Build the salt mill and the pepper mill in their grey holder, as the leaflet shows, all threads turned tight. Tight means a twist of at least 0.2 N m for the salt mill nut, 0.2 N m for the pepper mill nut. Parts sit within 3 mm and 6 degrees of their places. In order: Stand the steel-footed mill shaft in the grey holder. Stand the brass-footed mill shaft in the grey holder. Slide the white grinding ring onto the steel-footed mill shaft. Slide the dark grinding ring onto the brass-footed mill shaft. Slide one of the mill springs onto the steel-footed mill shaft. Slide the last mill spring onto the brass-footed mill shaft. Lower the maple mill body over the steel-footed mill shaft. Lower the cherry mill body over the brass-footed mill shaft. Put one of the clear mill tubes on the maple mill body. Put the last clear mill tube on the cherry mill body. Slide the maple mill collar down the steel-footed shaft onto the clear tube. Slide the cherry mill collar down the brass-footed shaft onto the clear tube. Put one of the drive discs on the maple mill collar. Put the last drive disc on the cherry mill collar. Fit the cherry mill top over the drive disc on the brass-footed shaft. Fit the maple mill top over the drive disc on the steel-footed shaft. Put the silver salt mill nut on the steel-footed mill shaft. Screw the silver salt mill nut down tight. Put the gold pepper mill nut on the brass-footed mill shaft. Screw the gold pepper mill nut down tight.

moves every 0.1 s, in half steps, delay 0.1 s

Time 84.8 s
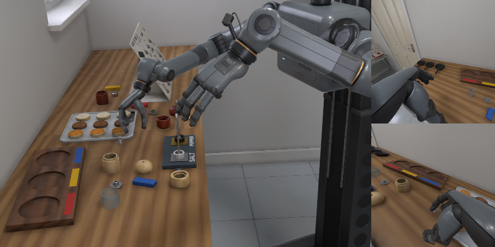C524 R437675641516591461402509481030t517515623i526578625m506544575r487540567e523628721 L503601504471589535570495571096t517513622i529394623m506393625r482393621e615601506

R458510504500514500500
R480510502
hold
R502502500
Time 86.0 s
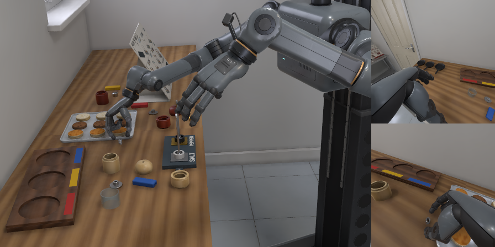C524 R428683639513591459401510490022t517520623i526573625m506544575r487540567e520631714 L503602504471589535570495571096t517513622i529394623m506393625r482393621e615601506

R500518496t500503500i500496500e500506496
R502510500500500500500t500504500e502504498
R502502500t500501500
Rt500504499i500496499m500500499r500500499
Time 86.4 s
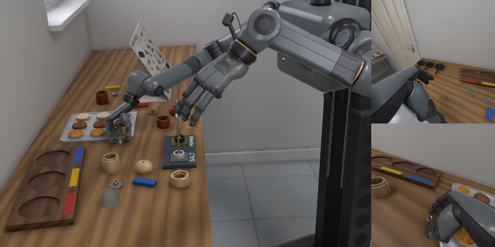C524 R428686639512591459401509490017t517523623i526569625m506544575r487540567e521632714 L503601504471589535570495571096t517513622i529394623m506393625r482393621e615601506

Rt500508498i499492498m500500497r500500497
Rt500506499i499494499
Rt501506499i500494499m500500497r500500497
Rt500497502i501504502m500500503r500500503
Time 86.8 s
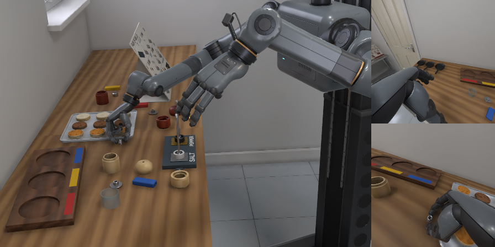C524 R429686639512591459401509490007t517530622i525562623m506544571r487540563e521632714 L503602504471589535570495571096t517513622i529394623m506393625r482393621e615601506

Rt500499502i500501502
Rt499501501i500500501r500500503
Rt500505500i500496500
Rt500506500i500495500
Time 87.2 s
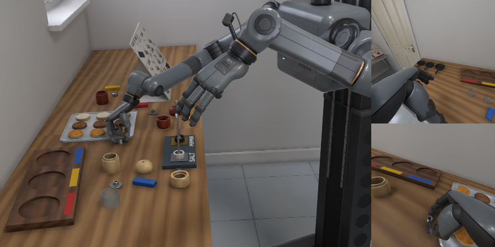C524 R429686639512591459401509490006t517530624i525562625m506544575r487540567e521632714 L503601504471589535570495571096t517513622i529394623m506393625r482393621e615601506

Rt500505500i500496500
Rt500505500i500495500
Rt500502499i500499499
Rt500505498i499495498m500500499r500500499
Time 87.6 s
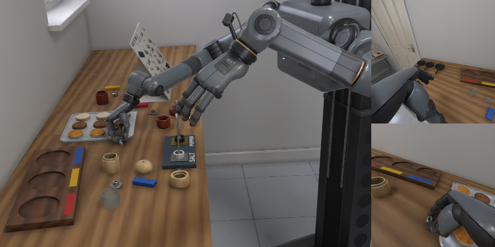C524 R429686639512591459401509490002t517533624i525559625m506544575r487540567e521632714 L503601504471589535570495571096t517513622i529394623m506393625r482393621e615601506

Rt501509497i500492497m500500497r500500497
Rt501507498i500493498
Rt501504499i500496499m500500497r500500497
Rm500500497r500500497
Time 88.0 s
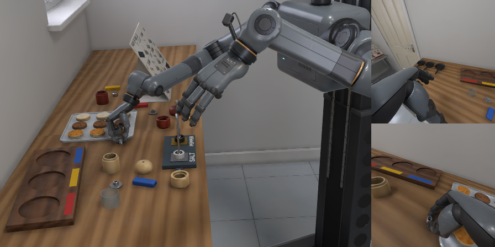C524 R429686639512591459401509490000t517535623i525558625m506544572r487540564e521632714 L503601504471589535570495571096t517513622i529394623m506393625r482393621e615601506

Rm500500497r500500497
Rm500500497r500501498
hold
R500498500
R500492500
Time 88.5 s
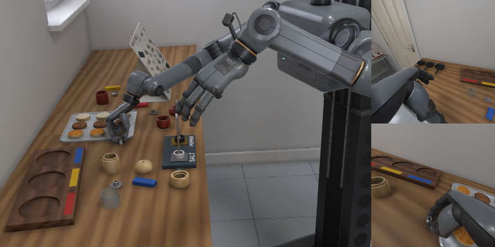C524 R429686639512591459401509490000t517534623i525559625m506544568r487541561e521632714 L503601504471589535570495571096t517513622i529394623m506393625r482393621e615601506

R502478498
R508464496
R520446488
R532432480
